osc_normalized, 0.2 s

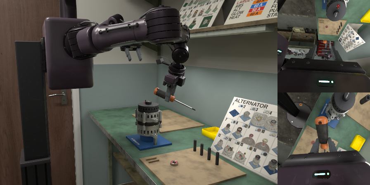R 453 -169 293, -1 36 -93, 82 54 20, 29. L 401 99 460, 0 -67 -75, 100 0 0, 50. Base. Camera -87 -1055 494, 40 90 -17, 91 -40 0

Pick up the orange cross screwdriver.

[-0.061, 0.240, 0.171, 0.130, 0.084, -0.185, 1.00, 0.000, 0.000, 0.000, 0.000, 0.000, 0.000, 0.10, 0.000, 0.000, 0.000]
